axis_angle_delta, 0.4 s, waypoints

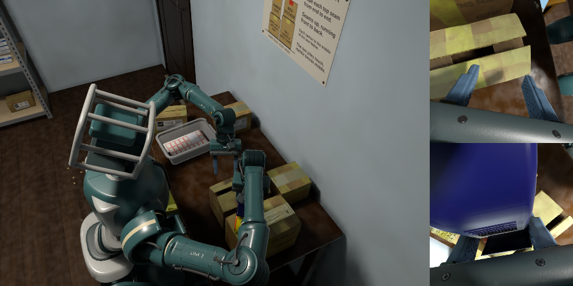R 375 -198 994, 0 1 -100, -80 60 0, 58. L 373 -28 959, -17 -38 -91, -90 44 -2, 60. Base. Camera 43 -683 1895, 28 63 -73, 91 -42 -2

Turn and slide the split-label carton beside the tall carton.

right position: -1.8 3.5 -0.4; rotation: -0.01 -0.01 1.00 36.1; gripper: 4.8
left position: -4.8 5.4 -3.4; rotation: -0.32 0.17 0.93 23.0; gripper: 1.4
base: 0.0 0.0 0.0
